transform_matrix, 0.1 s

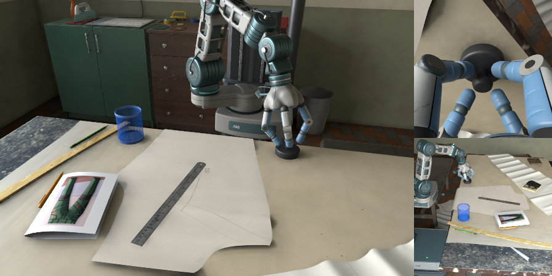R 429 169 50, 23 26 -94, -7 97 25, 39, tips 0 -29 157, 29 0 158, 0 29 158, -29 0 158. Camera 1291 112 512, -85 -19 -49, -22 98 1
matrix: -0.970 -0.068 0.233 0.429 -0.007 0.967 0.256 0.169 -0.242 0.247 -0.938 0.050; gripper: 0.039; thumb: 0.000 -0.029 0.157; index: 0.029 0.000 0.158; middle: 0.000 0.029 0.158; ring: -0.029 0.000 0.158

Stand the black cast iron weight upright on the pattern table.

matrix: -0.970 -0.068 0.233 0.429 -0.006 0.967 0.256 0.169 -0.243 0.247 -0.938 0.050; gripper: 0.030; thumb: 0.000 -0.025 0.157; index: 0.024 0.000 0.158; middle: 0.000 0.023 0.158; ring: -0.023 0.000 0.158
